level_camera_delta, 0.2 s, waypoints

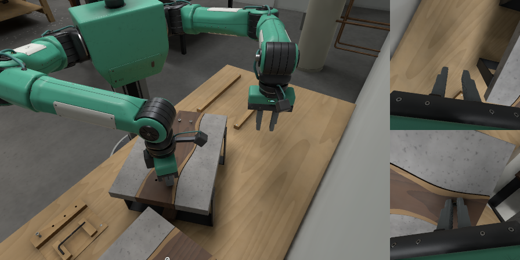R -97 528 368, 0 100 0, 23 0 -97, 9. L 175 478 504, 1 100 0, -98 1 17, 26. Base. Camera 1471, -4 69 72, 100 5 0

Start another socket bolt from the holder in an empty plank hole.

R500501500500558501491 L500500500 B500500500
